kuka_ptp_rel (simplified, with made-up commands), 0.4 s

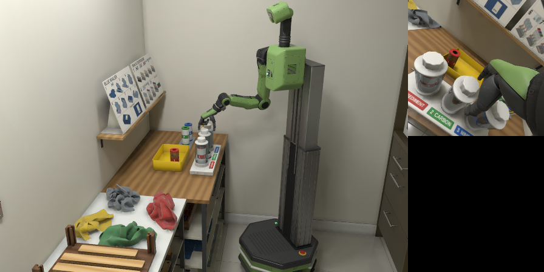R joints -11 18 119 -71 30, 428 -262 219, 5 1 -100, 93 -35 4, 55, tips 15 -1 124, 12 95 125, 7 43 74, -10 40 66. Torso joints 939. Base. Camera 1222 2077 1141, -29 -88 -37, -95 32 -1

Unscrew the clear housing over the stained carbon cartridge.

PTP_REL {A1 4.73, A2 -1.36, A3 -1.03, A4 -5.37, A5 -2.42}
SET_index({index_x 2.9, index_y -3.9, index_z 0.6})
